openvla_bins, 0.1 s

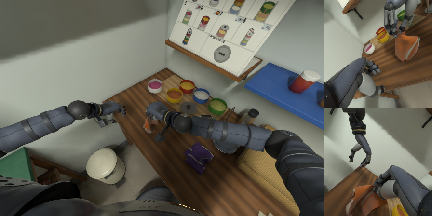R -64 37 643, -36 26 90, -63 -78 -2, 0, tips 15 38 124, 21 51 126, 4 51 126, -12 47 122, -27 49 109. L -229 51 675, 5 56 83, -58 69 -43, 40, tips 15 -20 125, 21 -75 125, 4 -75 125, -13 -75 122, -28 -77 109. Base. Head 8 52. Camera 697, 0 -62 -79

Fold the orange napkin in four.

133 130 124 121 134 124 0 128 128 128 128 128 128 128 128 128 128 128 128 128 128 128 128 128 128 128 128 128 107 128 128 128 128 128 128 128 128 128 128 128 128 128 128 128 128 128 128 128 128
